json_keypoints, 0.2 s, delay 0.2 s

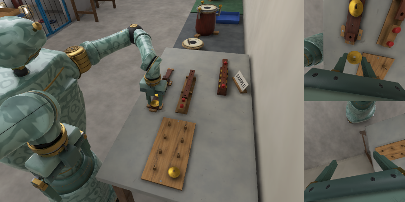R 410 -182 272, 0 0 -100, 0 100 0, 110. L 428 292 90, 0 0 -100, 100 6 1, 43. Base. Camera 706 -316 713, -32 66 -68, 92 37 -7
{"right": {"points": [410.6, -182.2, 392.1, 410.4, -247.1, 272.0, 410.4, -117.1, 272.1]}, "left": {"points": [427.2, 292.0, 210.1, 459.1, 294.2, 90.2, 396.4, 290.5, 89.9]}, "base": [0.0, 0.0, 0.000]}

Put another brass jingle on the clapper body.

{"right": {"points": [410.5, -182.2, 392.1, 410.4, -247.2, 272.1, 410.4, -117.2, 272.1]}, "left": {"points": [399.3, 368.4, 196.8, 425.8, 370.9, 76.8, 372.8, 367.8, 76.8]}, "base": [0.0, 0.1, 0.000]}
